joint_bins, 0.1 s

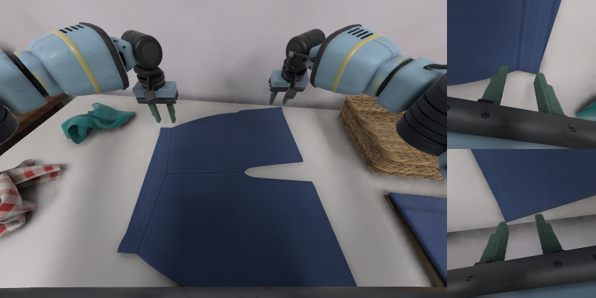R joints 130 19 -98 48 -91 72 -150, 761 -210 64, 32 1 -95, -1 100 1, 40. L joints 133 25 -100 64 99 -87 39, 657 196 61, 0 1 -100, 0 100 1, 40. Torso joints 270. Base. Head 0 50. Camera 232 0 406, 64 0 -77, 0 -100 0

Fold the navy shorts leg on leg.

128 128 128 128 128 128 128 94 128 128 128 128 128 128 128 93 128 128 128 128 128 128
